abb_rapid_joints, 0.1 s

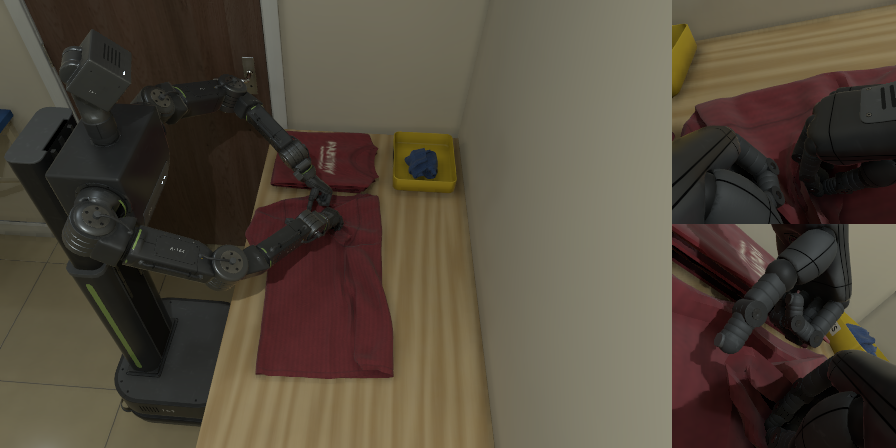R joints 57 -2 -82 53 72 -28 -19, 549 174 13, 9 20 -98, 41 89 22, 0, tips 14 40 102, 18 47 105, 4 46 104, -10 42 102, -23 44 92. L joints 46 59 -71 103 50 -41 76, 520 211 45, -5 -50 -86, -96 -21 18, 17, tips 24 1 106, 16 -29 61, 5 -30 61, -7 -28 56, -17 -28 53. Torso joints 750. Base. Camera 651 -883 1265, -5 65 -76, 100 8 1
T_ROB_R: MoveAbsJ [56.7,-1.5,-82.2,53.5,72.3,-28.3,-18.5], vmax, fine, tool0;
T_ROB_R: g_MoveTo 0.0;
T_ROB_R: Set_thumb [13.8,39.7,102.0];
T_ROB_R: Set_index [18.1,47.0,105.0];
T_ROB_R: Set_middle [3.6,45.8,104.3];
T_ROB_R: Set_ring [-10.2,42.0,102.4];
T_ROB_R: Set_little [-23.2,43.7,91.7];
T_ROB_L: MoveAbsJ [46.4,59.1,-71.2,102.6,49.5,-40.8,75.6], vmax, fine, tool0;
T_ROB_L: g_MoveTo 17.4;
T_ROB_L: Set_thumb [23.8,0.5,105.6];
T_ROB_L: Set_index [16.2,-28.9,61.5];
T_ROB_L: Set_middle [4.6,-30.2,60.9];
T_ROB_L: Set_ring [-7.4,-28.1,55.7];
T_ROB_L: Set_little [-16.5,-28.2,53.0];
Set_torso [749.7];
Set_base [0.0,0.0,0.0];

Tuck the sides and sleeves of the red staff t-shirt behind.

T_ROB_R: MoveAbsJ [56.2,-2.0,-82.3,51.9,73.0,-28.2,-19.8], vmax, fine, tool0;
T_ROB_R: g_MoveTo 2.0;
T_ROB_R: Set_thumb [12.6,32.5,104.5];
T_ROB_R: Set_index [17.7,46.7,104.8];
T_ROB_R: Set_middle [3.6,46.9,105.1];
T_ROB_R: Set_ring [-10.3,42.0,102.4];
T_ROB_L: MoveAbsJ [46.8,59.1,-71.4,102.6,50.6,-41.4,75.0], vmax, fine, tool0;
T_ROB_L: g_MoveTo 31.9;
T_ROB_L: Set_thumb [24.6,15.4,101.6];
T_ROB_L: Set_index [16.2,-28.9,61.3];
T_ROB_L: Set_middle [4.6,-29.5,60.3];
T_ROB_L: Set_ring [-7.5,-27.7,56.5];
T_ROB_L: Set_little [-16.0,-28.8,52.7];
Set_base [-0.2,0.1,0.0];
